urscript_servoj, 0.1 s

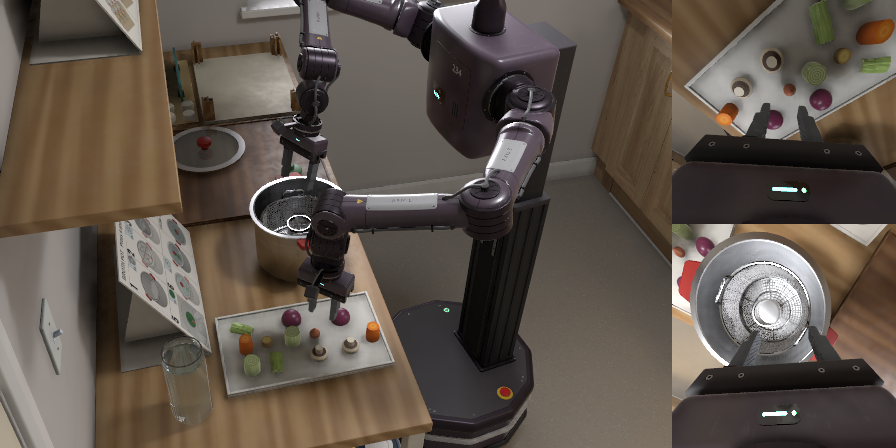R joints 110 31 -109 110 -67 0 -35, 488 -64 200, 24 11 -97, 41 -91 0, 69. L joints 83 46 -94 81 -76 -2 -13, 549 263 91, 4 -7 -100, 68 -73 8, 39. Torso joints 812. Base. Camera 943 1296 1263, -29 -71 -64, -93 37 1
servoj([1.9137, 0.5378, -1.8943, 1.9268, -1.1756, 0.0056, -0.6100]) # right
rq_move(94) # right
servoj([1.4503, 0.8089, -1.6360, 1.4132, -1.3265, -0.0289, -0.2281]) # left
rq_move(165) # left
set_torso([0.812])
set_base([0.000, 0.000, 0.0000])

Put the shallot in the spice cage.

servoj([1.9375, 0.7099, -1.9286, 2.0438, -1.1771, -0.0173, -0.6659]) # right
rq_move(158) # right
servoj([1.5170, 0.6738, -1.7939, 1.2681, -1.2957, 0.0400, -0.2564]) # left
set_torso([0.811])
